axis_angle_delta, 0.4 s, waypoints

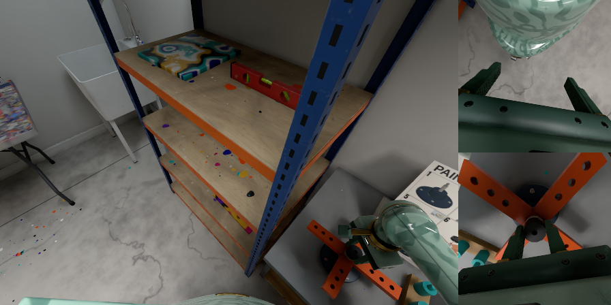R 273 -341 898, -1 0 -100, 99 15 -1, 35. L 43 249 544, -9 -24 -97, -95 32 1, 110. Base. Camera 110 4 1491, 66 3 -75, 5 -100 0

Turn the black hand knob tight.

right position: -0.2 0.0 0.0; rotation: -0.04 0.04 -1.00 10.7; gripper: 4.7
left position: 0.0 0.0 0.0; rotation: -0.17 -0.64 -0.75 0.1
base: 0.0 0.0 0.0
